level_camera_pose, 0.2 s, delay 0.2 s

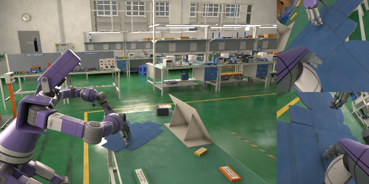R -92 667 1274, 29 95 -10, -5 12 99, 96, tips 15 -12 123, 21 101 126, 4 106 125, -13 107 122. L -243 636 1549, 0 97 25, -78 -16 61, 96, tips 15 12 123, 21 -106 124, 4 -106 125, -13 -107 122. Base. Camera 691, 0 24 97, 100 2 0
R477667568529595490495512599096t500500500i500500500m500500500r500500500 L439659637500597525422484561096t500500500i500500500m500500500r500500500 B500500500

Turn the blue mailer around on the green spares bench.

R480662572532594487496515599096i502491502 L433659633508596526434485573096
